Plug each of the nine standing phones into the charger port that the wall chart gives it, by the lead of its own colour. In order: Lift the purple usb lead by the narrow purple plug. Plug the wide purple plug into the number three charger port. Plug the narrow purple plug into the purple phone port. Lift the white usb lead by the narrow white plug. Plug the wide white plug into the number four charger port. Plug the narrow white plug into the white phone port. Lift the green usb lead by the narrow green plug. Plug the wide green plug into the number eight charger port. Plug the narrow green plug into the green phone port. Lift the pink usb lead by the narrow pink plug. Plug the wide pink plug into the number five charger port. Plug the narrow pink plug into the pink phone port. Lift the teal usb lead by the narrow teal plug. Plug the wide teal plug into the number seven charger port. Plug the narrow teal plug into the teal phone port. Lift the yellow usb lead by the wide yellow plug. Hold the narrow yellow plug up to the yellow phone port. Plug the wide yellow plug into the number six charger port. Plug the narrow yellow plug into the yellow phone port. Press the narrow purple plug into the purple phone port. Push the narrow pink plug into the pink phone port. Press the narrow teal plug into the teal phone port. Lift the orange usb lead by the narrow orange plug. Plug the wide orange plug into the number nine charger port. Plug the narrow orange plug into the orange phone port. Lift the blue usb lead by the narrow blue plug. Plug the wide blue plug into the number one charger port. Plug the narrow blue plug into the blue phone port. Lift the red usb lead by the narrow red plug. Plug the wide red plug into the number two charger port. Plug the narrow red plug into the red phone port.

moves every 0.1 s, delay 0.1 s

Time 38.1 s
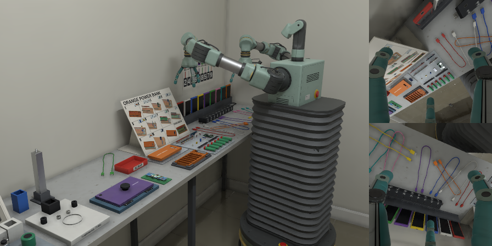C517 R593599809500600500431500428142t500418647i571541647m429541647e652559842 L505594764500600500569500573142t500582647i571459647m429459647e519544695

R501499499 L501499499
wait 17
R501498500t500501500i499500500m501500500 L502497499t500499500i499501500m501501500
R501493500t500509500i492496500m508496500 L502493499t500491500i492505500m508505500
R501488499t500512500i490494500m510494500 L502488499t500488500i490506500m510506500
R502489499t500511500i491494500m509494500 L501489500t500489500i490506500m510506500
Rt500508499i491495499m509495499 Lt500492500i491505500m509505500
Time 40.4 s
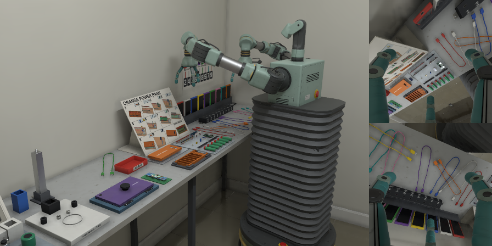C517 R593597809500600500431500427128t500428647i562536647m438536647e652557842 L505591764500600500569500573128t500572647i563464647m437464647e520542695

Rt500506500i491495500m509495500 L501497499t500494500i490505500m510505500
Rt500505500i491495500m509495500 Lt500495500i490505500m510505500
Rt500506500i490494500m510494500 Lt500495500i490505500m510505500
Rt500507500i490494500m510494500 L501499499t500493500i490506500m510506500
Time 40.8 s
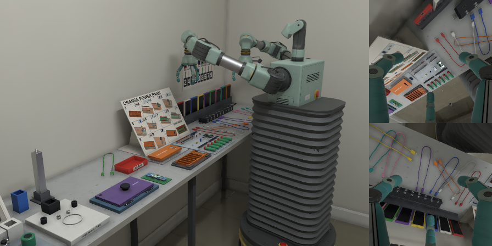C517 R593597809500600500431500427107t500436647i552530647m448530647e652556842 L505590764500600500569500573106t500564647i552470647m448470647e520542695

R501498499t500508500i490494500m510494500 Lt500492500i490506500m510506500
Rt500508500i490494499m510494499 Lt500492499i490506499m510506499
R501497498t500508500i490494495m510494495 L502498499t500492500i490506495m510506495
Rt500508500i490494491m510494491 Lt500492500i490506491m510506491
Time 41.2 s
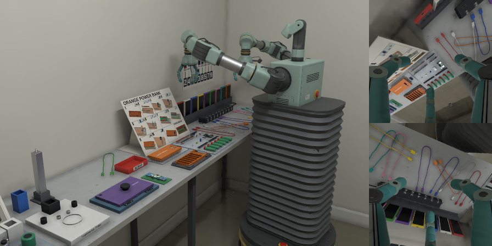C517 R593596809500600500431500428083t500445647i540523646m460523646e652556842 L505590764500600500569500573083t500555647i540477646m460477646e520542695

Rt500508500i488493487m512493487 Lt500491500i489507487m511507487
Rt500511495i490494490m510494490 Lt500489496i490506490m510506490
Rt500512492i490494494m510494494 Lt500488492i491506494m509506494
Rt500512489i496497498m504497498 Lt500488489i495503498m505503498
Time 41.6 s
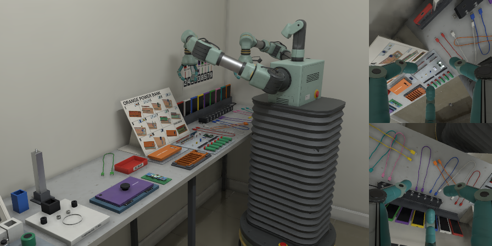C517 R593596809500600500431500428054t500457644i527515634m473515634e652556842 L505590763500600500569500573054t500543645i527485634m473485634e520542695

Rt500513490i495497500m505497500 Lt500488489i495503499m505503499
Rt500510493 Lt500490493
Rt500508497 Lt500492497
R502497500t500505499 L501497499t500494499
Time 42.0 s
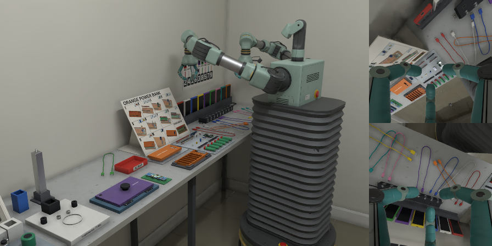C517 R593596809500600500431500427036t500471633i522512633m478512633e652556842 L505590764500600500569500573036t500529633i522488632m478488632e520542695

R502492500t500497502i495497497m505497497e500494500 L501492499t500503503i495503498m505503498e500495503
R501484500t500493502i500500499m500500499e499486500 L501484499t500507502i499500500m501500500e500487503
R501475499t500502500e499477500 L502475499t500498499e500478504
R501469499e499472499 L502469499i502499501m498499501e501473504
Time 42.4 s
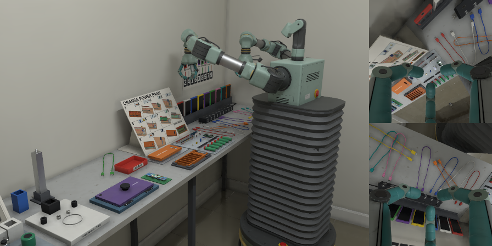C517 R593593809500600500431500428033t500469635i519511632m481511632e652552842 L505587763500600500569500573033t500531635i519489632m481489632e520537695

R501467499i501501501m499501501e499471499 L502467499e502472504
R501471499t500503499e499474499 L501471499e501474505
R501474499e499476500 L501473499t500499500e501476504
R501476499e499477500 L501475500e500477504
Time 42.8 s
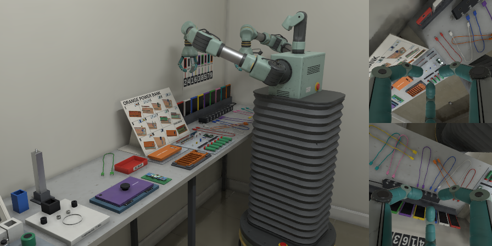C517 R593582809500600500431500428032t500476633i521512633m479512633e652542841 L505576763500600500569500573031t500524632i520489632m480489632e521528695

R501477500e499478500 L501476500e499477504
R501481500e499481501 L501481499e498481503
hold
hold
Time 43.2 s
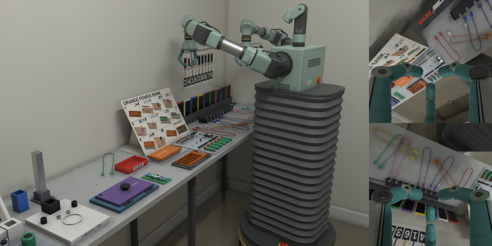C517 R593575809500600500431500427032t500476633i521512633m479512633e652535842 L505569763500600500569500573031t500524632i520489632m480489632e520520695

hold
R501498499
L502498500
hold
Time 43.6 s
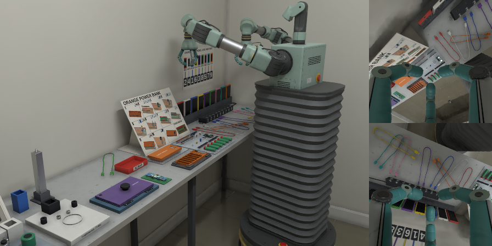C517 R593575809500600500431500428032t500476633i521512633m479512633e652535842 L505569763500600500569500573031t500524632i520489632m480489632e520520695

B500499502
B498490510
B495475525
B493461539
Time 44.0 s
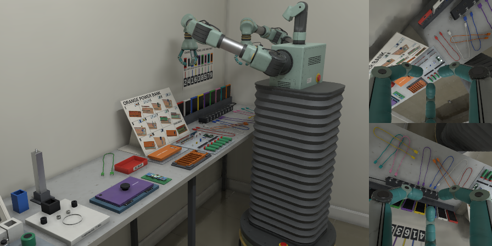C517 R592575808501600500433501426032t500476633i521512633m479512633e651535845 L505570761501600500567499574031t500524632i520489632m480489632e525520693

B493454547
B493454545
B494463536
B496478522
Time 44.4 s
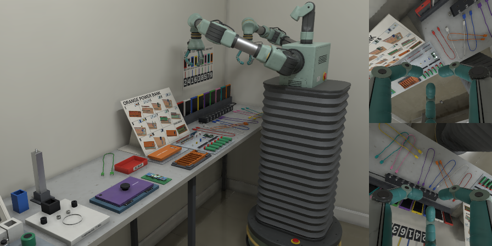C517 R597574814499600500443499418032t500476633i521512633m479512633e649535856 L517568757499600500558501582031t500524632i520489632m480489632e542520690

hold
hold
hold
hold
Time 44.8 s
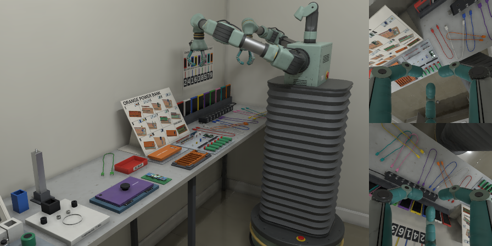C517 R595575813501600500445500417032t500476633i521512633m479512633e647534856 L516570753501600500555500583031t500524632i520489632m480489632e544521689

hold
hold
hold
hold
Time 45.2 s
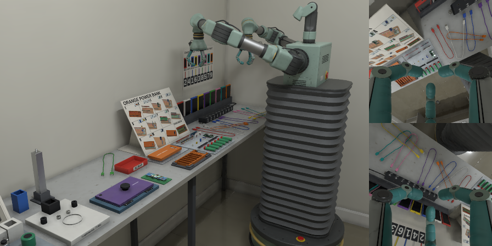C517 R596574814500600500445500417032t500476633i521512633m479512633e648535857 L518569755500600500555500583031t500524632i520489632m480489632e544520689

hold
hold
hold
hold
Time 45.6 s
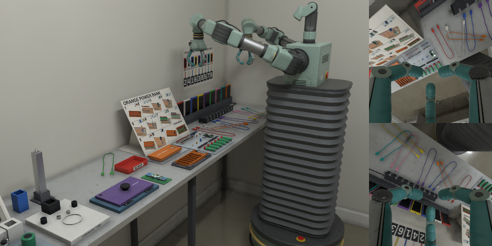C517 R595575814500600500445500417032t500476633i521512633m479512633e648535856 L517569754500600500555500583031t500524632i520489632m480489632e544520689

hold
hold
R501500498499499500500
R500501496498498500500
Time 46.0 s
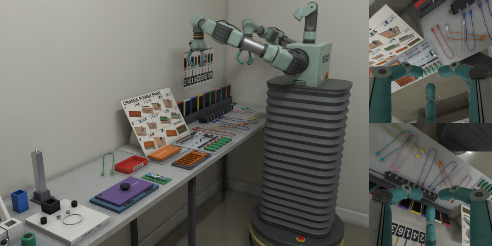C517 R596574814500600500445500417032t500476633i521512633m479512633e648535856 L517569754500600500555500583031t500524632i520489632m480489632e544520689

R500503494496497501500
R500503492495496501500e500505501
R500505490494494501500e501505502
R500505488492493501500e499507501
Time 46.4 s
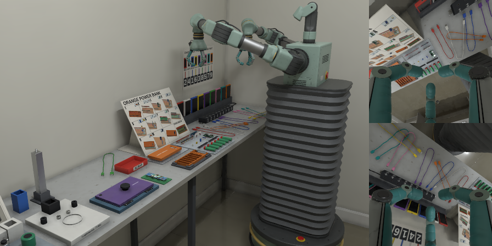C517 R595576812500600495448496415032t500476633i521512633m479512633e648536857 L517569754500600500555500583031t500524632i520489632m480489632e544520689

R499506485490492502500e499511502
R499506483489492503500e501512503
R499506480487492503500e501513503
R499506477485491503500e501514503
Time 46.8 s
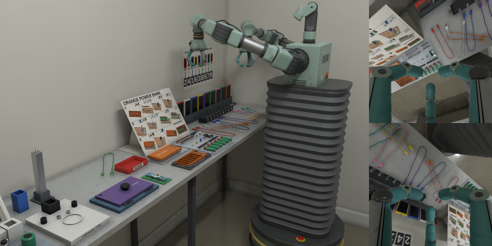C517 R594578806498599484457484411032t500476633i521512633m479512633e649540858 L517569754500600500555500583031t500524632i520489632m480489632e544520689

R499505475483491504500e501516503
R499504472482491505500e502519504
R500501470480492505500e503519504
R500498468478492506500e503523504
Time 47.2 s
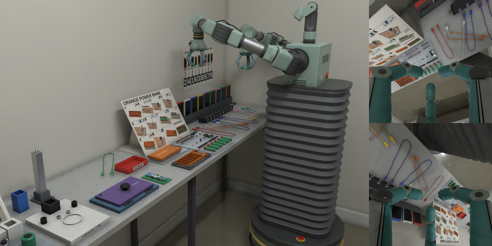C517 R594580797496593464468465412032t500476633i521512633m479512633e649546859 L517569754500600500555500583031t500524632i520489632m480489632e544520689

R500495467476493506500e504524504
R499491466474494507500e504522503
R498487466472496507500e505524504
R497482467470498507500e506525503
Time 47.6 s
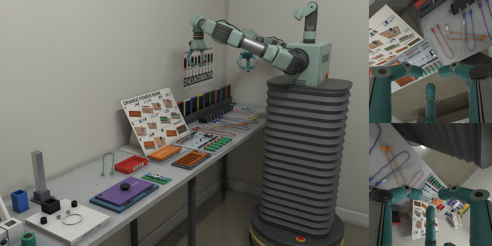C517 R593578785494579439478439424032t500476633i521512633m479512633e651553860 L517569754500600500555500583031t500524632i520489632m480489632e544520689

R496477469469500507500e507526503
R494472473468503507500e509527503
R492468477467506506500e509528502
R489465484466508506500e509528501
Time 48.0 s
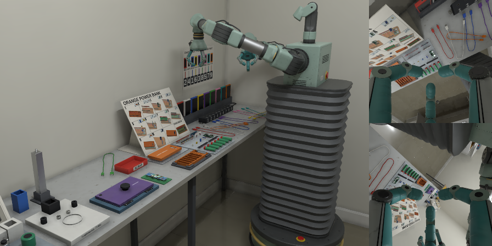C517 R590569773488550414484414452032t500476633i521512633m479512633e654562861 L517569754500600500555500583031t500524632i520489632m480489632e544520689

R486463491466511504500e512529502
R482463500466514503500e512528501
R478463508466517501500e514529501
R475467517466520499500e515529500
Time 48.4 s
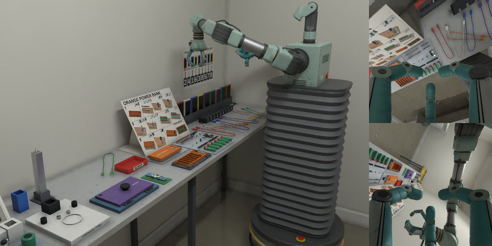C517 R584556770473512404485401492032t500476633i521512633m479512633e658570862 L517569754500600500555500583031t500524632i520489632m480489632e544520689

R472471526468522498500e513529498
R469477534470524496500e513529497
R468484540472526494500e512528496
R467494546474528492500e513526496
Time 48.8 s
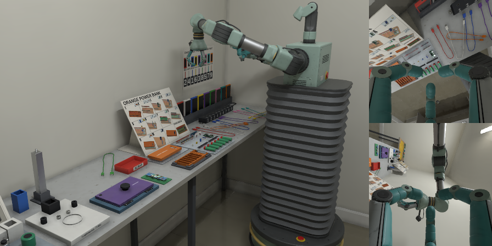C517 R573545780449478417486407533032t500476633i521512633m479512633e663579862 L517569754500600500555500583031t500524632i520489632m480489632e544520689

R468504550476529489500
R470512552480529488500
R474515549485528488500e508520495
R478512543492528491500e503516495
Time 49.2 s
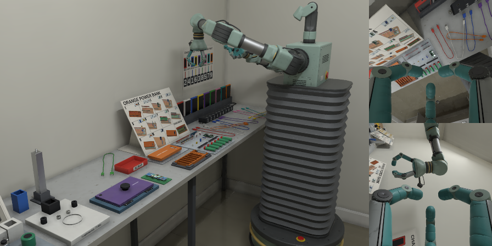C517 R561547799422467447492421561032t500476633i521512633m479512633e668587860 L517569754500600500555500583031t500524632i520489632m480489632e544520689

R481511537499527491500e497513494 L501499499
R484511532503526491500e493511494
R488515529505524489500e493510494
R492521528507523487500e493510494
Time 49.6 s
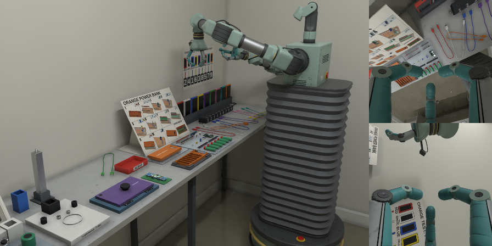C517 R554551813406476476503423564032t500476633i521512633m479512633e667591859 L517569754500600500555500583031t500524632i520489632m480489632e544520689

R497524526509521484500e493509494
R501528523510519482500e493509494
R504530520511516481500e494509494
R507531518512513480500e494509494
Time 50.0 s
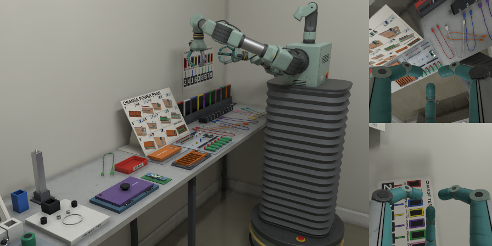C517 R553561823400496498503416554032t500476633i521512633m479512633e665594857 L517569754500600500555500583031t500524632i520489632m480489632e544520689

R510532515514511479500e494508494
R514532513515509479500e495508494
R517531511516507478500e495508494
R519529509516505478500e494508494
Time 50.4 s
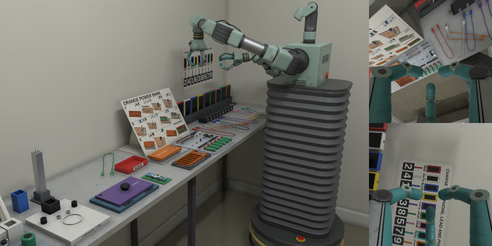C517 R556574829403520513487409540032t500476633i521512633m479512633e664597855 L517569754500600500555500583031t500524632i520489632m480489632e544520689

R520527508516503479500e494508494
R521525507516501479500e495507495
R522523506516499480500e495507494
R522520505516498480500e495507494
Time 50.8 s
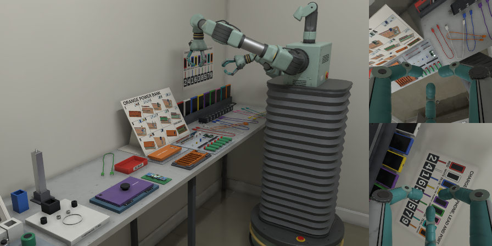C517 R563584832411541521464410523032t500476633i521512633m479512633e663600853 L517569754500600500555500583031t500524632i520489632m480489632e544520689

R522518506516497481500e495507494
R522516506516496482500e497506495
R523516506515496483500e499507496
R523517506514495483500e500507496
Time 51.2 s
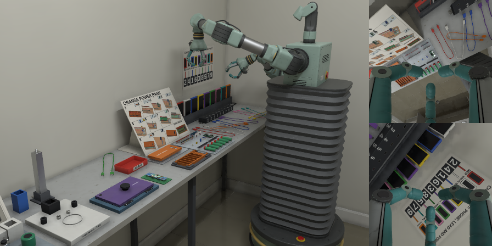C517 R571592835421555527444417504032t500476633i521512633m479512633e662602851 L517569754500600500555500583031t500524632i520489632m480489632e544520689

R523517507513495484500e502507496
R522517507511495484500e503507497
R522516507510496485500e504506498
R521514507509496486500e504506498
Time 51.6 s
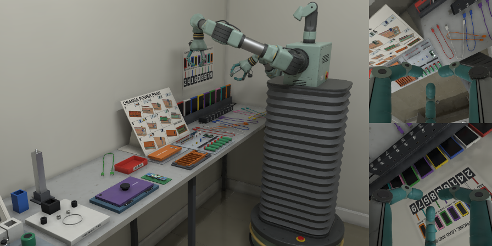C517 R579598837431565531429430489032t500476633i521512633m479512633e664604850 L517569754500600500555500583031t500524632i520489632m480489632e544520689

R519512507509496488500e504506497
R516509506508496490500e503506497
R514508505507496491500e503505497
R512506504506496492500e502504498
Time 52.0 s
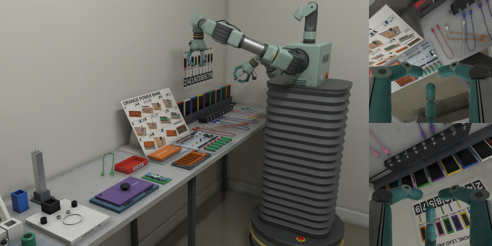C517 R585603840439571535421443478032t500476633i521512633m479512633e666606850 L517569754500600500555500583031t500524632i520489632m480489632e544520689

R511505503505496493500e501504497
R509503502504497495500e501504498
R507502501503498496500e500503498
R505500501e499502498
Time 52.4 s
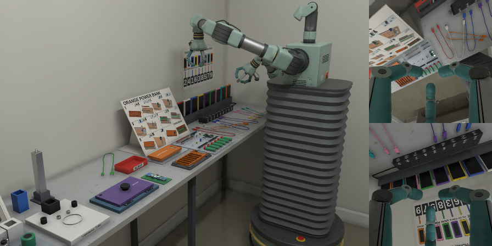C517 R589605841443574537418451471032t500476633i521512633m479512633e667607850 L517569754500600500555500583031t500524632i520489632m480489632e544520689

hold
hold
R501499499
hold
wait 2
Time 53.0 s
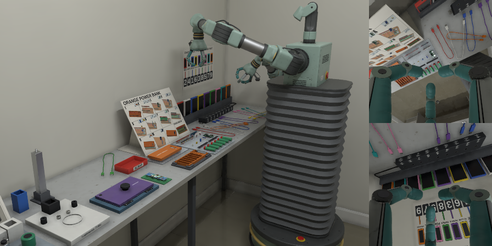C517 R590606842444574537417452471032t500476633i521512633m479512633e667607849 L517569754500600500555500583031t500524632i520489632m480489632e544520689

hold
L502500500
L504501502501500499500
L506503504503501497500
L508504506504502496500
L510506508506502494500
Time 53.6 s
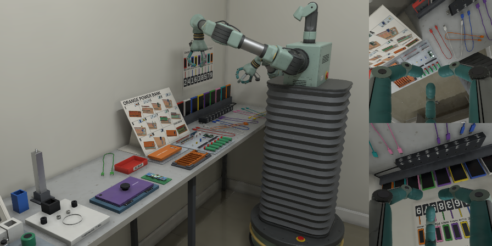C517 R590606842444574537417452471032t500476633i521512633m479512633e667607849 L519570756503600502556496583031t500524632i520489632m480489632e543522689

L514507510507502493500e496510501
L516509512508502491500e496512500
L519508514509502490500e495514501
L521509516511502489500e494517499
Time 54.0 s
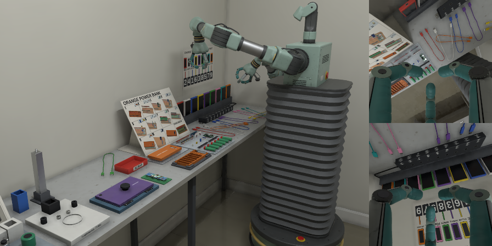C517 R590606841444574537417452471032t500476633i521512633m479512633e667607849 L524573760513599511557484580031t500524632i520489632m480489632e542526688

L523508518513501487500e494519497
L525506518514501486500e494521496
L528503519515500484500e494523495
L530500520516500482500e494525495
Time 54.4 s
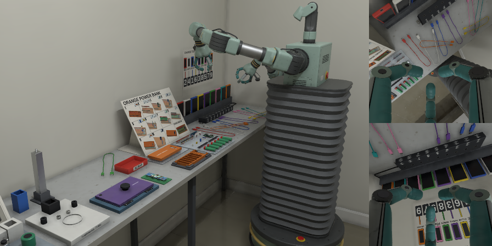C517 R590606841444574537417452471032t500476633i521512633m479512633e667607849 L533576767529592526554462575031t500524632i520489632m480489632e540532686

L530497520517498480500e494526494
L530493520518497479500e495527492
L529488518518496477500
L528482517519495476500
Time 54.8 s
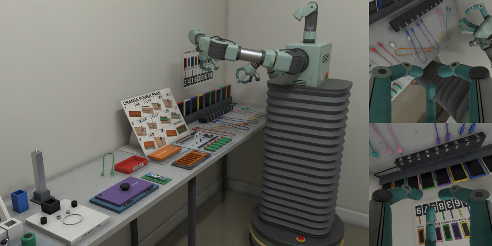C517 R590606841444574537417452471032t500476633i521512633m479512633e667607849 L543574775549575544539436566031t500524632i520489632m480489632e538541683

L525476515519494474500e497533490
L521471512519492472500e498532488
L516466509519490469500e500532486
L510463505518489467500e501533484
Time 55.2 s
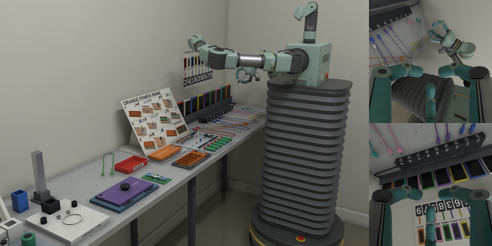C517 R590606842444574537417452471032t500476633i521512633m479512633e667607849 L551564780564544563508415551031t500524632i520489632m480489632e537552678

L504460501517488466500e502533484
L496457498516487465500e504533482
L490456497515486464500e505531483
L484459499514484465500e505528486
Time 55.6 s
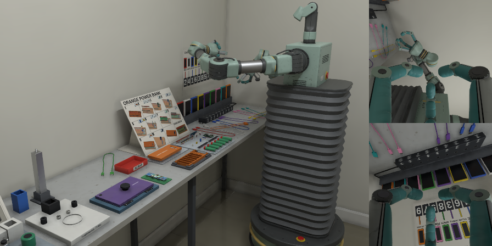C517 R590606841444574537417452471032t500476633i521512633m479512633e667607849 L551548781563503578465412532031t500524632i520489632m480489632e538563671

L481464501511483467500
L478470502508483468500
L476475503506483469500
L474481504504483469500
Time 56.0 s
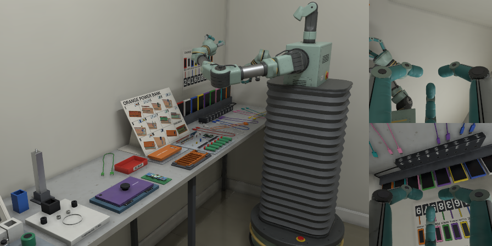C517 R590606841444574537417452471032t500476633i521512633m479512633e667607849 L542536782541473587428431513031t500524632i520489632m480489632e540570666

L473487507502484470500
L473493510500485469500
L473498512499486468500
L473503512498487466500
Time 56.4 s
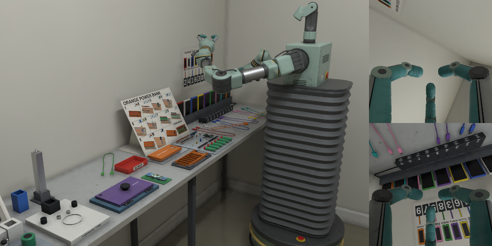C517 R590606841444574537417452471032t500476633i521512633m479512633e667607849 L531533785512463592407463497031t500524632i520489632m480489632e541576666

L473509510497487465500
L475515508497488464500
L477521505496488464500
L479527503495489464500
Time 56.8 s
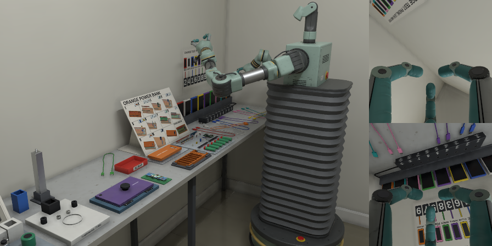C517 R590606841444574537417452471032t500476633i521512633m479512633e667607849 L521538789483468593401505484031t500524632i520489632m480489632e542581669

L483531501494489464500
L487535499494489465500
L490539497493489466500
L494542495492489468500e504516509
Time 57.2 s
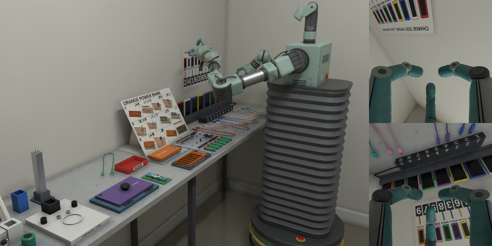C517 R590606841444574537417452471032t500476633i521512633m479512633e667607849 L515551789461487591415543470031t500524632i520489632m480489632e543585670

L498543493492489469500e504516509
L503544491491489471500e504516509
L506544488490489473500e504513508
L509542486490489475500e504513508
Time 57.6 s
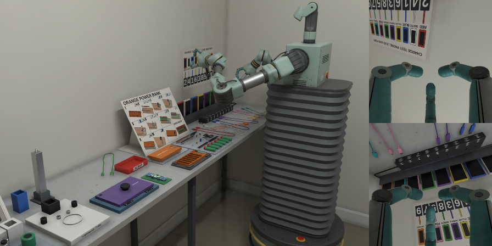C517 R590606841444574537417452471032t500476633i521512633m479512633e667607849 L514567786450513585440566455031t500524632i520489632m480489632e545591673

L511542483489489476500e504511507
L512539481489490478500e505512507
L514537480489490481500e505512507
L515534480489491483500e505512507
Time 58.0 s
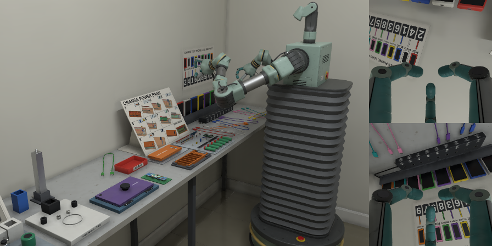C517 R590606842444574537417452471032t500476633i521512633m479512633e667607849 L518582779447538576466572440031t500524632i520489632m480489632e547595674

L516532479489491485500e505511506
L515528478489491487500e505511506
L515525478489492489500e504509506
L514522478490493491500e505510507
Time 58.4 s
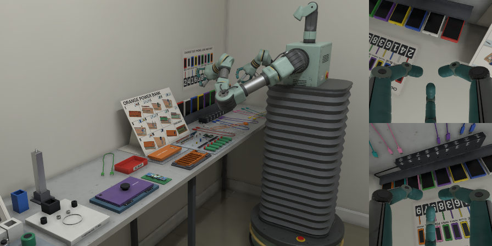C517 R590606842444574537417452471032t500476633i521512633m479512633e667607849 L523594772447556564485568428031t500524632i520489632m480489632e549599675

L513518478490493492500e504510505
L512516479491494494500e505510505
L511513480491494495500e504508505
L509511481492495497500e504508504
